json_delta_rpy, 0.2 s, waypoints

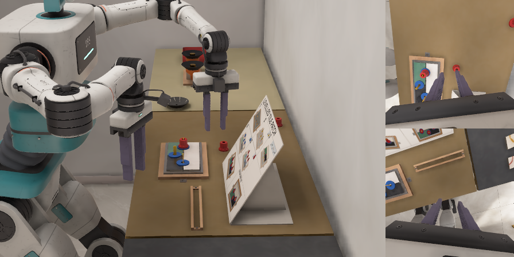R 295 -198 112, 0 0 -100, -33 -95 0, 51. L 474 175 82, -1 0 -100, 95 32 -1, 36. Base. Camera 578 -1612 822, -9 92 -39, 100 9 -1

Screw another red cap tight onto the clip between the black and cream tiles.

{"right": {"position": {"x": 0.3, "y": 0.0, "z": 0.2}}, "left": {"position": {"x": 9.8, "y": 2.6, "z": 0.0}, "rotation": {"roll": 0.2, "pitch": -0.5, "yaw": 16.5}}, "base": {"forward": -0.2, "left": 0.0, "turn_left": 0.0}}
